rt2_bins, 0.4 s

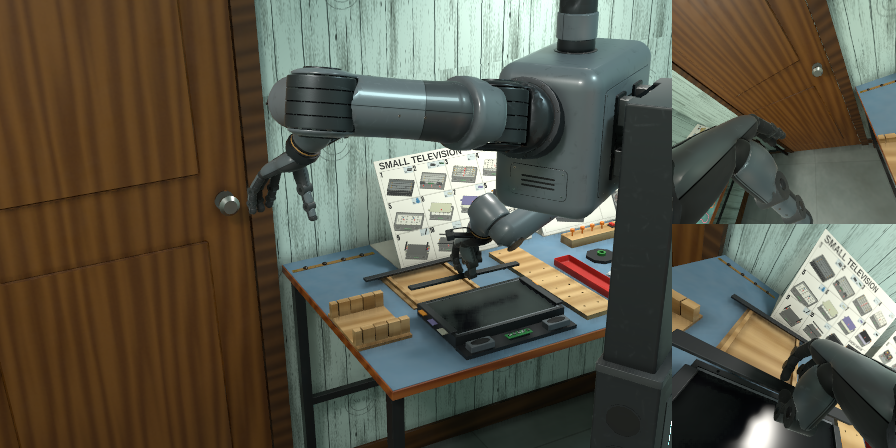R 377 -254 82, -4 2 -100, 73 -68 -5, 2, tips 17 34 107, 25 63 109, 6 44 69, -13 41 62. L 530 199 386, 0 1 -100, -100 0 0, 96, tips 17 13 122, 29 -106 123, 6 -107 125, -18 -107 121. Base. Camera -432 1310 968, 56 -73 -39, -81 -59 -5

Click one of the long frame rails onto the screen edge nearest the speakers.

0 62 158 126 130 131 126 255 129 130 127 128 126 127 128 128 127 128 128 127 128 128 128 128 128 128 0 128 128 128 128 128 128 128 128 128 128 128 128 128 128 128
